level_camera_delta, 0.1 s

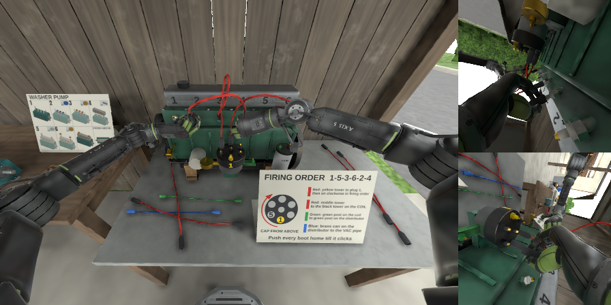R 44 320 490, -28 55 79, -91 11 -40, 11, tips 19 33 124, 25 62 126, 5 57 126, -10 43 56, -22 42 51. L -140 291 542, 55 -36 75, -82 -39 42, 13, tips 15 -33 124, 24 -61 125, 6 -62 125, -10 -43 56, -22 -42 51. Base. Head 0 41. Camera 675, 0 66 75, 100 0 0

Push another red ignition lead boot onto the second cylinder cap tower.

R500500500500500500489t499529488i497484494m500486493r500500500l500500500 L500503503500500500487t503473489i498514495m499514494r500501500l500500500 B500500500
